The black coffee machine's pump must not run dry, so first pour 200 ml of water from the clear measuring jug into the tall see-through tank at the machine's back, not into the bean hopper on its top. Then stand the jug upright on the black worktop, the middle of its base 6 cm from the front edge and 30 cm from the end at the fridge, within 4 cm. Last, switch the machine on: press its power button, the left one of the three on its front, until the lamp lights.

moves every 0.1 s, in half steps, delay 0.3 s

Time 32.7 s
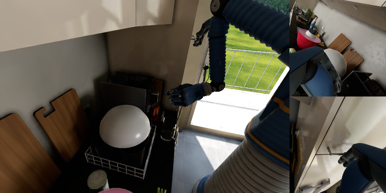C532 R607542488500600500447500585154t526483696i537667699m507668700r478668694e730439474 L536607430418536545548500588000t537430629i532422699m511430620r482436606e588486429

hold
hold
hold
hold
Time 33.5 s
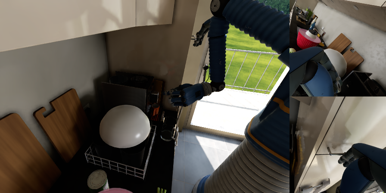C532 R607542488500600500447500585154t526483696i537667699m507668700r478668694e730439474 L536607430418536545548500588000t537430629i532422699m511430620r482436606e588486429

hold
hold
hold
hold
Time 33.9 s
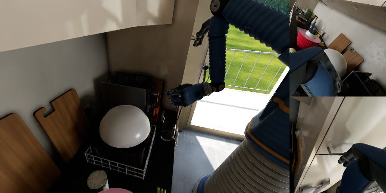C532 R607542488500600500447500585154t526483696i537667699m507668700r478668694e730439474 L536607430418536545548500588000t537430629i532422699m511430620r482436606e588486429

hold
hold
hold
hold
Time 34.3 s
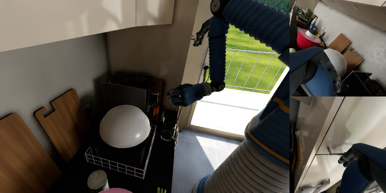C532 R607542488500600500447500585154t526483696i537667699m507668700r478668694e730439474 L536607430418536545548500588000t537430629i532422699m511430620r482436606e588486429

hold
hold
hold
hold
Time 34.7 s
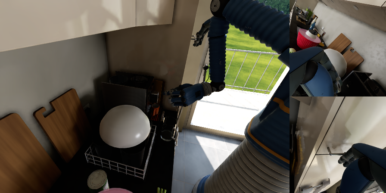C532 R607542488500600500447500585154t526483696i537667699m507668700r478668694e730439474 L536607430418536545548500588000t537430629i532422699m511430620r482436606e588486429

hold
hold
hold
hold
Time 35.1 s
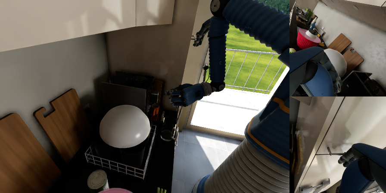C532 R607542488500600500447500585154t526483696i537667699m507668700r478668694e730439474 L536607430418536545548500588000t537430629i532422699m511430620r482436606e588486429

hold
hold
hold
hold
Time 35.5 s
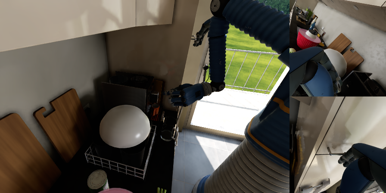C532 R607542488500600500447500585154t526483696i537667699m507668700r478668694e730439474 L536607430418536545548500588000t537430629i532422699m511430620r482436606e588486429

hold
hold
hold
hold
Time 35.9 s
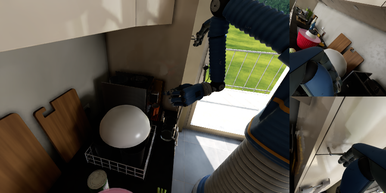C532 R607542488500600500447500585154t526483696i537667699m507668700r478668694e730439474 L536607430418536545548500588000t537430629i532422699m511430620r482436606e588486429

hold
hold
hold
L497498501
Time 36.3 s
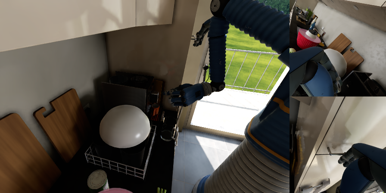C532 R607542488500600500447500585154t526483696i537667699m507668700r478668694e730439474 L536607430418536545548500588000t537430629i532422699m511430620r482436606e588486429

L488500504
L469504507
L453508509
L441510513
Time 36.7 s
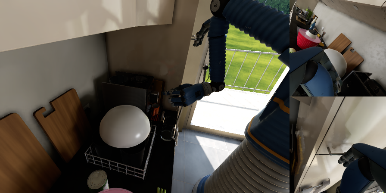C532 R607542488500600500447500585154t526483696i537667699m507668700r478668694e730439474 L535607430418536545548500588000t537430629i532422699m511430620r482436606e588487429

L436510515
L445506514
L457500511
L472498506
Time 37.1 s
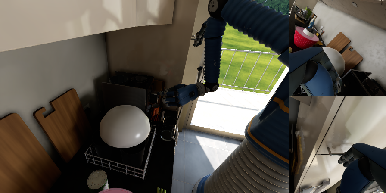C532 R607542488500600500447500585154t526483696i537667699m507668700r478668694e730439474 L525609432418536545548500588000t537430629i532422699m511430620r482436606e584488427

L479496504
L486496503
L490496503
L495496502i500501500
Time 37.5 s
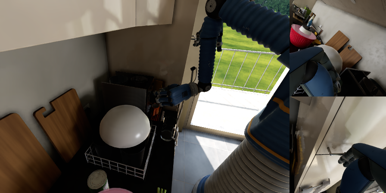C532 R607542488500600500447500585154t526483696i537667699m507668700r478668694e730439474 L517610434418536545548500588000t537430629i532422699m511430620r482436606e581488425

hold
hold
hold
hold
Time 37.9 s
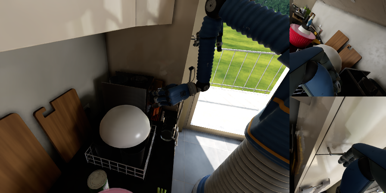C532 R607542488500600500447500585154t526483696i537667699m507668700r478668694e730439474 L516610434418536544548500588000t537430629i532423698m511430620r482436606e580488425

hold
L509494499
L519492497
L539488490
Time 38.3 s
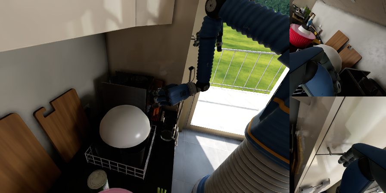C532 R607542488500600500447500585154t526483696i537667699m507668700r478668694e730439474 L516610434418536544548500588000t537430629i532423698m511430620r482436606e580488425

L558484485
L579480480
L589478478
L587480477
